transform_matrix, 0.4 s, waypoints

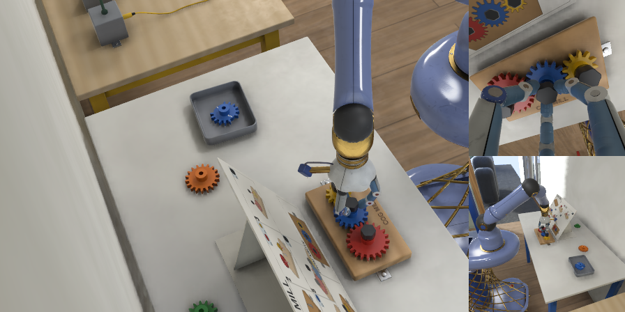R 430 245 71, 1 0 -100, -67 -74 -1, 23, tips 0 -20 146, 17 10 146, -18 10 146. Base. Camera 671 1060 1300, -2 -63 -78, -98 17 -11
matrix: 0.739 -0.674 0.006 0.430 -0.674 -0.739 0.004 0.245 0.002 -0.007 -1.000 0.071; gripper: 0.023; thumb: 0.000 -0.020 0.146; index: 0.017 0.010 0.146; middle: -0.018 0.010 0.146
base: 0.000 0.000 0.000

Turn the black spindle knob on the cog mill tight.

matrix: 0.290 -0.957 0.007 0.430 -0.957 -0.290 0.001 0.243 0.002 -0.007 -1.000 0.070; gripper: 0.008; thumb: 0.000 -0.008 0.140; index: 0.000 0.001 0.137; middle: -0.001 0.001 0.137
